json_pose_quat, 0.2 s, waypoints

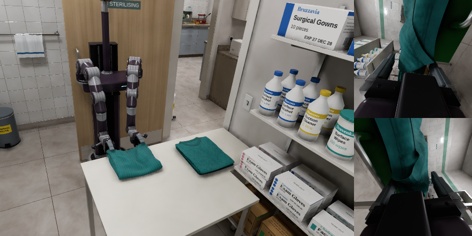R 587 -155 792, 100 0 -10, 10 0 100, 94. L 580 56 791, 100 0 -7, -7 0 -100, 94. Base. Camera 1854 -492 1815, -74 47 -48, 48 87 10
{"right": {"position": [0.587, -0.155, 0.792], "rotation": [0.475, 0.524, 0.524, 0.475], "gripper": 0.094}, "left": {"position": [0.580, 0.056, 0.791], "rotation": [0.483, -0.518, 0.517, -0.481], "gripper": 0.094}, "base": [0.000, 0.000, 0.000]}

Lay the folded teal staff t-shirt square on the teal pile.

{"right": {"position": [0.596, -0.155, 0.792], "rotation": [0.476, 0.523, 0.527, 0.472]}, "left": {"position": [0.588, 0.056, 0.791], "rotation": [0.482, -0.518, 0.518, -0.481]}}
